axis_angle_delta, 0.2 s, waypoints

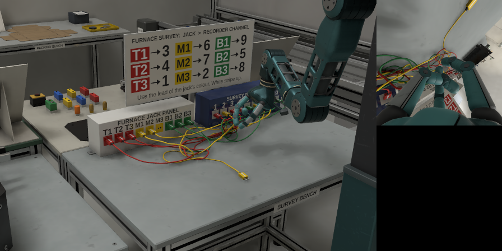R 442 -3 103, 5 69 -72, -6 72 69, 21, tips 0 28 104, 12 7 152, -12 7 153. Base. Camera -703 1017 730, 76 -53 -39, -56 -82 3

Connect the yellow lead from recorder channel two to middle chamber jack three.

position: -5.2 4.2 -0.7; rotation: -0.04 0.02 1.00 32.8; thumb: 0.0 0.1 0.2; index: 0.0 0.0 0.0; middle: 0.0 0.0 0.0
base: 0.0 0.0 0.0
